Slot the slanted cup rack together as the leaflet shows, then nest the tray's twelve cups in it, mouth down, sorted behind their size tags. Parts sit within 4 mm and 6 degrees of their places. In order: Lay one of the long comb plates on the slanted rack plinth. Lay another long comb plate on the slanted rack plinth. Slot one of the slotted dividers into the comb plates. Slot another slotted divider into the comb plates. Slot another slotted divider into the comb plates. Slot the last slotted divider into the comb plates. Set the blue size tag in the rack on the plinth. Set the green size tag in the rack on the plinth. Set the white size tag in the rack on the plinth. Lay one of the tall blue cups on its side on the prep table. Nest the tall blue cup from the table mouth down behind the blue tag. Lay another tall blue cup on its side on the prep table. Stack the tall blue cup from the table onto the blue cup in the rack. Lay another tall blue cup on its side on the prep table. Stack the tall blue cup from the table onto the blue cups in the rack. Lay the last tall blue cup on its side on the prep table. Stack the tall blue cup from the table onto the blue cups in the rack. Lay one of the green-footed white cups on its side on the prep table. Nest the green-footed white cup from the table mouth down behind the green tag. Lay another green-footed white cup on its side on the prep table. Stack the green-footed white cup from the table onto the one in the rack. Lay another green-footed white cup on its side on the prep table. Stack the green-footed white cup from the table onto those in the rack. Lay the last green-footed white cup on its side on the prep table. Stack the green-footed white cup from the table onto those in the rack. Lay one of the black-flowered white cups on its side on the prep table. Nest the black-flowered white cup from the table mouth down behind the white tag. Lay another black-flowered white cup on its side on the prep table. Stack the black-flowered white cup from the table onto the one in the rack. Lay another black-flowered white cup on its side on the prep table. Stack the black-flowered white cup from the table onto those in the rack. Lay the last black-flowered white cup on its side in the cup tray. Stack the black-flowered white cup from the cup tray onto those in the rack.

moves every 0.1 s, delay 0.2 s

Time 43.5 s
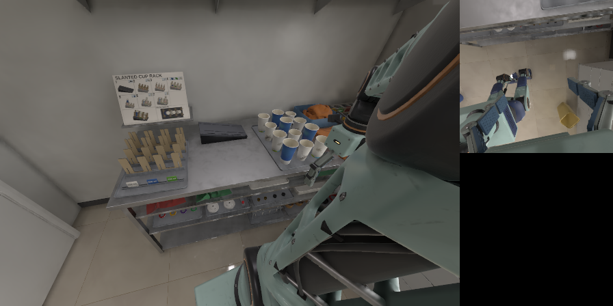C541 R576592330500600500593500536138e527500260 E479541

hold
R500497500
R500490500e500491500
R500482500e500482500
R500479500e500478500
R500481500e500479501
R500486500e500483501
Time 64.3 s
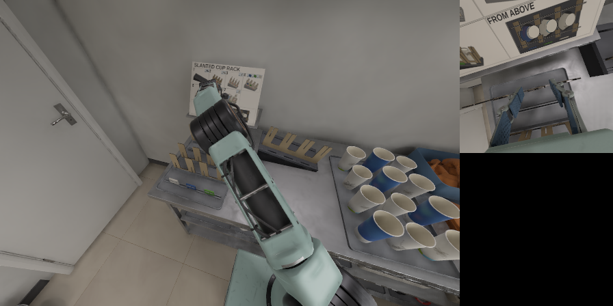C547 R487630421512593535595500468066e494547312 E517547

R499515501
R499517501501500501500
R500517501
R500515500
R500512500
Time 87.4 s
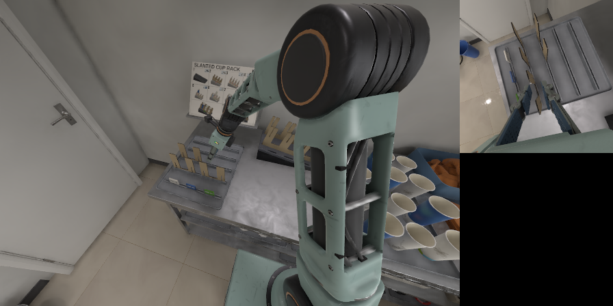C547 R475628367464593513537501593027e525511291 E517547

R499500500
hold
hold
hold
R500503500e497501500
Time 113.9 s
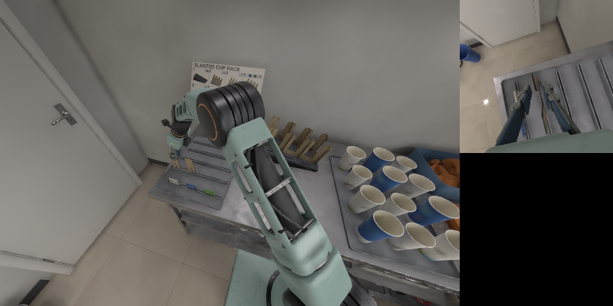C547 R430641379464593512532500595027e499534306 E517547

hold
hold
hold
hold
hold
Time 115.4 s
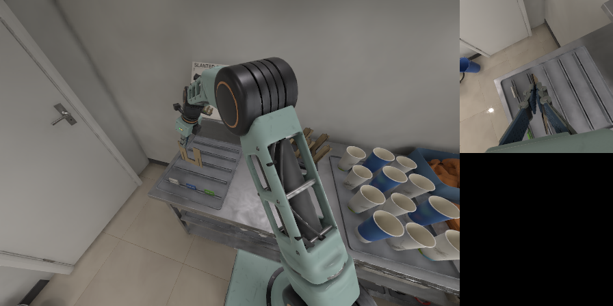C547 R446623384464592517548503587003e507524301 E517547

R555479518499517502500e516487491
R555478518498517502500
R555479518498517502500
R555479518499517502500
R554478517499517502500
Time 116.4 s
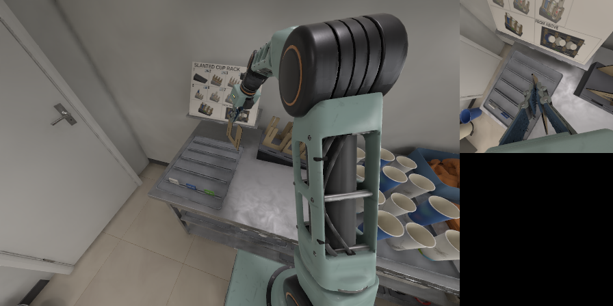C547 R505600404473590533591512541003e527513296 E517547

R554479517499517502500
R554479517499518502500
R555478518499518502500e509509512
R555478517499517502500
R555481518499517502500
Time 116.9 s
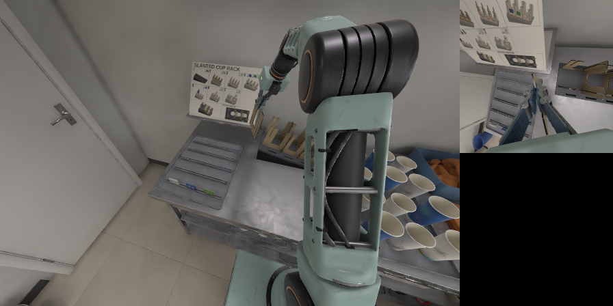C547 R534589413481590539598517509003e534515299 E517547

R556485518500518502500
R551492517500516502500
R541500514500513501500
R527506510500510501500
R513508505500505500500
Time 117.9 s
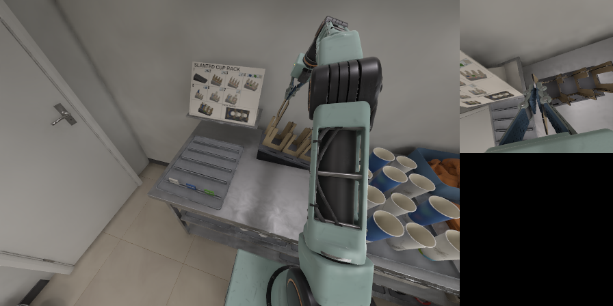C547 R568584425492590542594521473003e545528313 E517547

R499500500
R499502500
R498506500
R498509500
R497511501
R497514501
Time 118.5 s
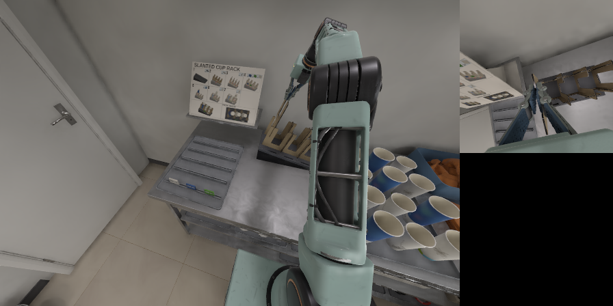C547 R568585425492591542594521472003e545527313 E517547

R496519501
R495522501
R495525501
R495526502
R494527502
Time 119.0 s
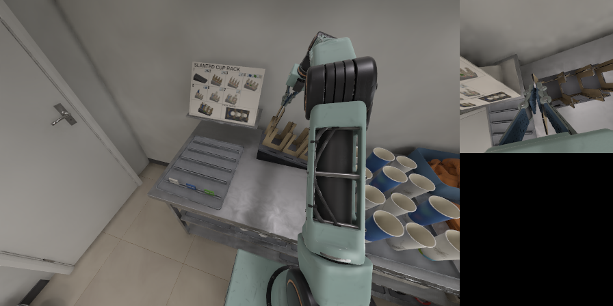C547 R566594425492590542594521472003e543527313 E517547

R494527502
R494527501
R494527501e494507506
R495524501
R496521502
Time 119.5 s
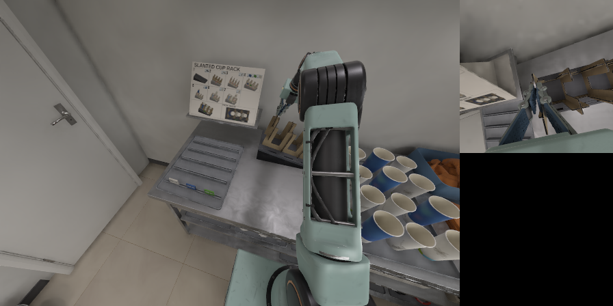C547 R563609426492591542594521472003e542530315 E517547

R497516501
R498512501
R498507501
R499505500
hold
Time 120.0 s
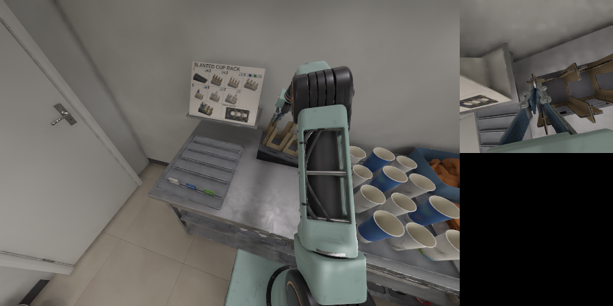C547 R561619427492591542594521472003e540532317 E517547

hold
R500502500500500500521
hold
hold
hold
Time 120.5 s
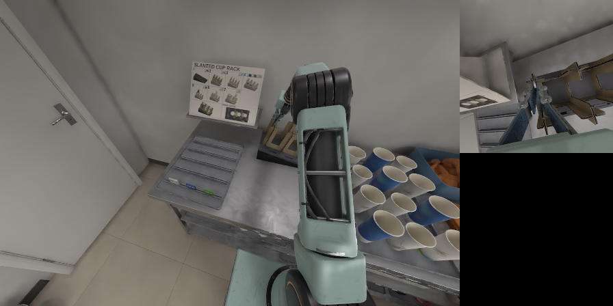C547 R561620427492591541594521472009e540533318 E517547

hold
hold
R500496500
R502490500
R502482498500499500500
R500474494500498500500
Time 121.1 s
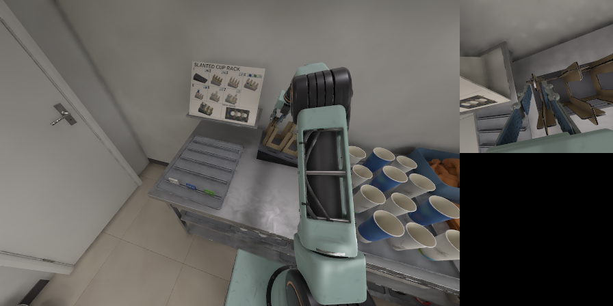C547 R561620427492591542594521472027e540533317 E517547

R489473488499494499500
R473481479498488497500
R459492472497484495500
R451501468496481495500
R447510466496480495500
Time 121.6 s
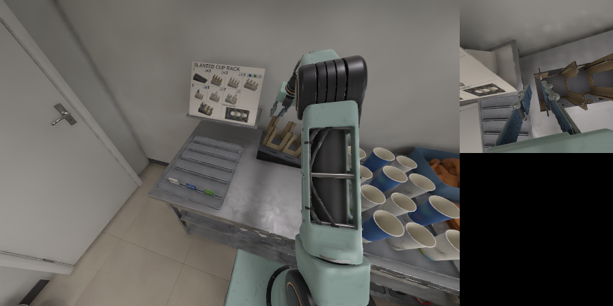C547 R556608422490591540596519481027e538526311 E517547

R448518466495480495500
R448521466495480495500
R448523466496480495500e481493489
R448523466496479495500e480495490
R449523466496480495500
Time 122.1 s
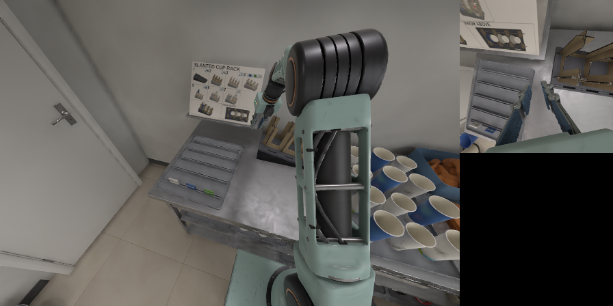C547 R529614404486595529598509516027e530517301 E517547

R449523467496480495500
R449524467496480495500
R449524466496480495500
R449523466496480495500
R449522467496480495500
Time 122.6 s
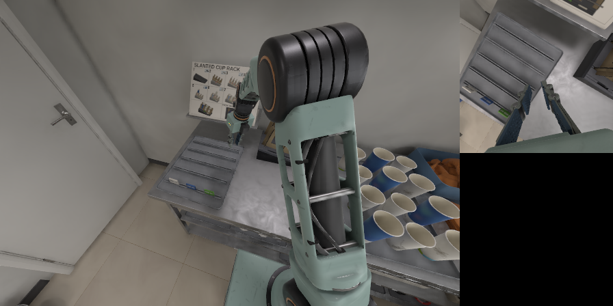C547 R501627385487597518586502551027e519516296 E517547

R449523466496480495500
R449524466496481495500
R449523467496481495500e471513498
R449523467496480495500e469515498
R452522468497481496500e471516497
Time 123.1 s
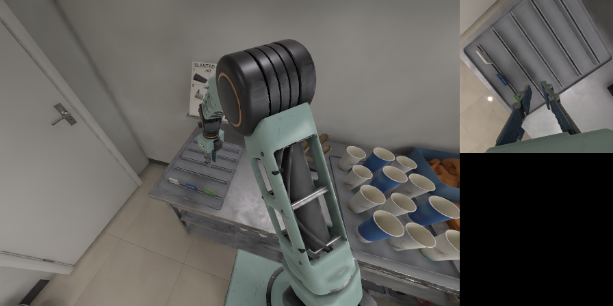C547 R473640366492599507561499579027e507519295 E517547

R461518473498485497500
R473512481498489498500
R485507490499494499500
R494503497
R499500499500499500500
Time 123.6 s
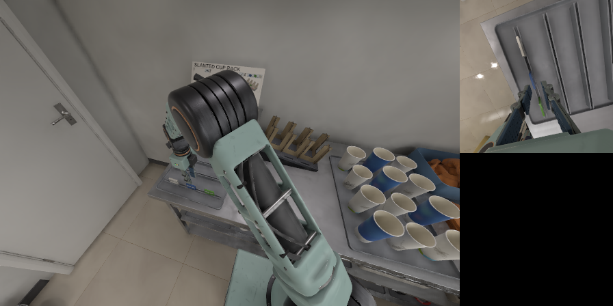C547 R451650351499600500534500594027e493527294 E517547

R500499500
hold
R500502500
R500505500
R500510500
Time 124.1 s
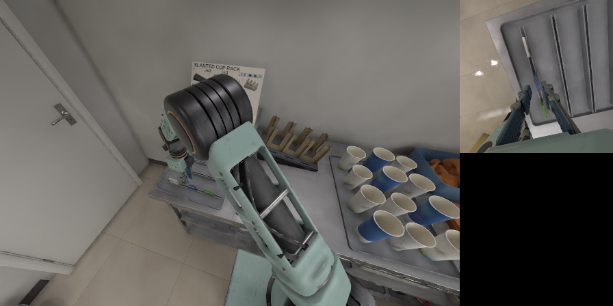C547 R449651350499600500532500595027e492528294 E517547

R500515500
R500518499
R500519499
R500516500
R501512500
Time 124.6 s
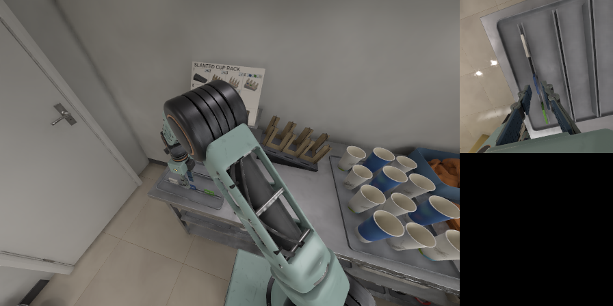C547 R449657350499600500532500595027e490531296 E517547

R500506500
R500502500
hold
hold
hold
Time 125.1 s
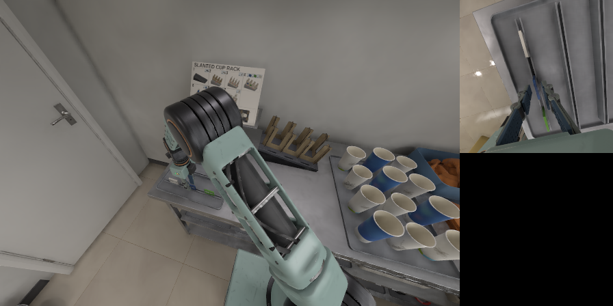C547 R449662350499600500532500595027e489533297 E517547

R500500500499500500473
hold
R500500500500500500500
hold
hold
hold
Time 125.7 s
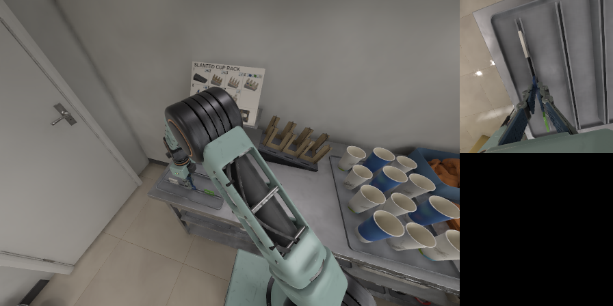C547 R449662350499600500532501595006e489534298 E517547

hold
hold
R500497500
R501492500
R504484501
R511475503
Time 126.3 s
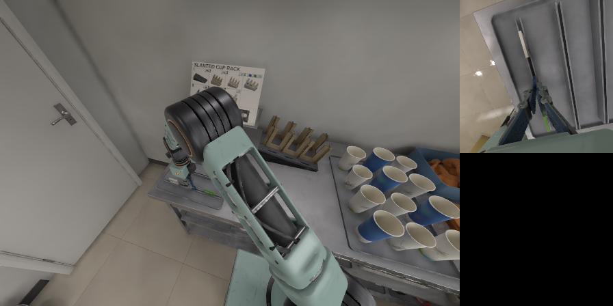C547 R449662350499600500532501595005e489533297 E517547

R524474507500500501500
R540479512500499502500
R552486516500499503500
R559489518501500503500
R561491518501500503500
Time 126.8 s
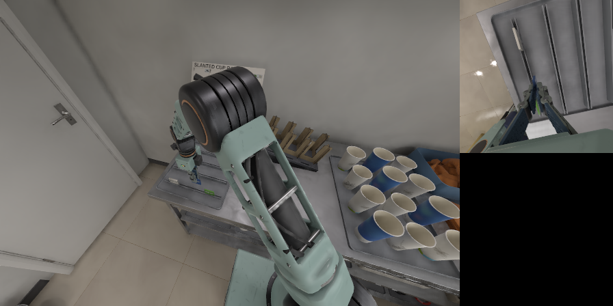C547 R459651353498600500531500595005e498525296 E517547

R561492518501499503500e534489505
R562493519500499503500e532492505
R563492519501500502500
R563492519501500503500
R561492518501500503500
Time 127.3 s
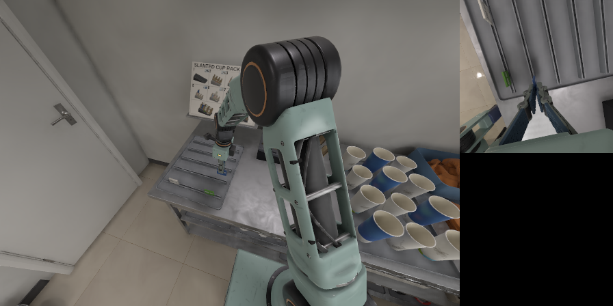C547 R492646363491600502530501595005e518518299 E517547

R562492519501499503500
R562492519501499503500
R562492518501500503500
R562492518501500502500
R558493519502500502500
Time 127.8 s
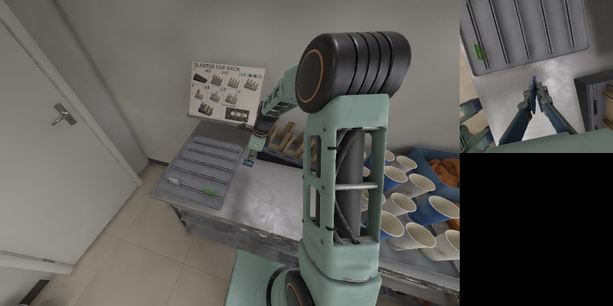C547 R526641374485599504529501596005e537517302 E517547

R552495521502500502500
R541498524501500502500
R528501527
R516504529e505522520
R509506529e502523520
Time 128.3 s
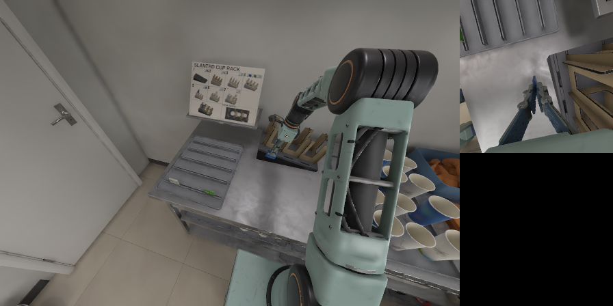C547 R555638385480598506529501596005e553523308 E517547

R505507524e502520516
R504506516e502514511
R502503509e501507506
hold
hold
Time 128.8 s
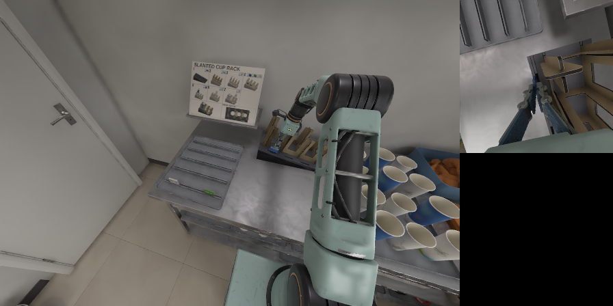C547 R560641398480598505529501596005e555534317 E517547

hold
R500501500500499500500
R499502500
R499504500500500501500
R499505500
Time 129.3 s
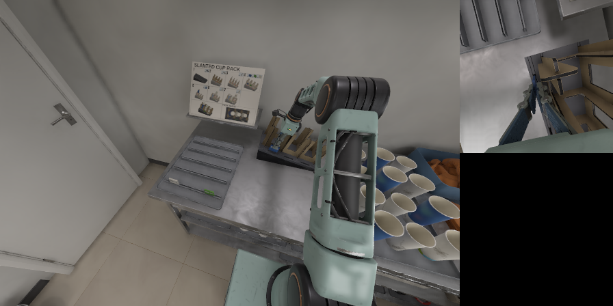C547 R560641399480598506529500596005e555535318 E517547

R499507501
R498508501
R498509501
R498508500501500500500
R498505500
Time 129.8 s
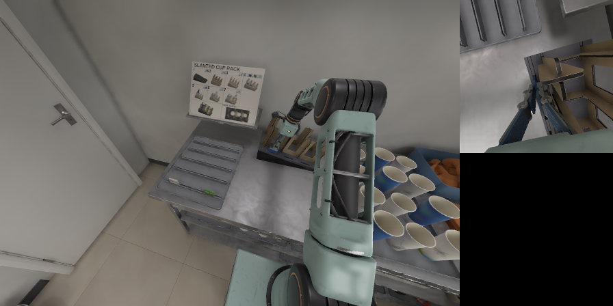C547 R560644399479598506529500596005e556537319 E517547

R499503500
hold
hold
R500502500500500500521
hold
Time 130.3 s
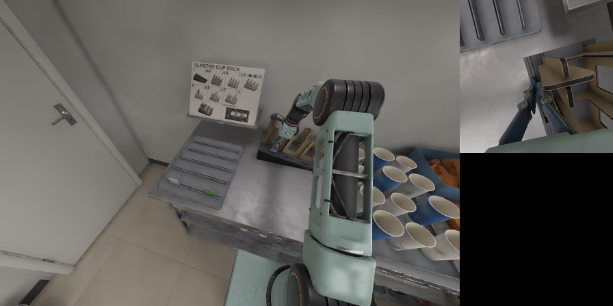C547 R559647399479598507529500596005e555537319 E517547

hold
hold
hold
hold
R500497500
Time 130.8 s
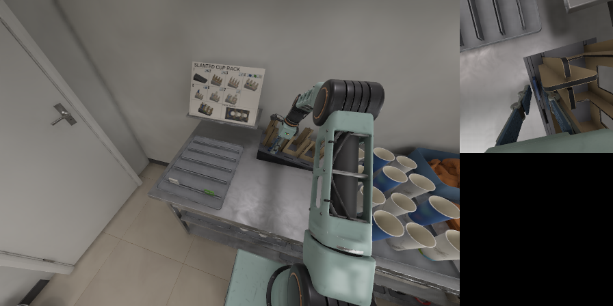C547 R559647399479598507529500596027e555537319 E517547

R501492500
R502486496
R502480490
R498479480
R493481469
R484487462499500500500
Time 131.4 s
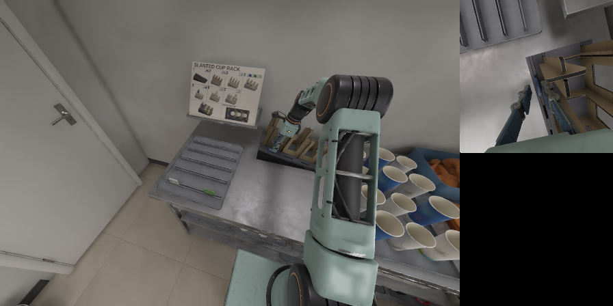C547 R560642397479598507529499596027e555533316 E517547

R473494462499500499500
R460501466498500498500
R450507470498500496500
R445510472498501496500e467488488
R444511473498501496500
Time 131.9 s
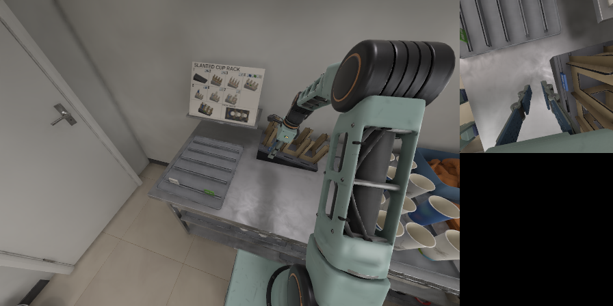C547 R548636379481598507529499596027e549518303 E517547

R443511473498500496500
R444511474498500496500
R442511473498501497500
R443511473498501497500
R444511473498501496500
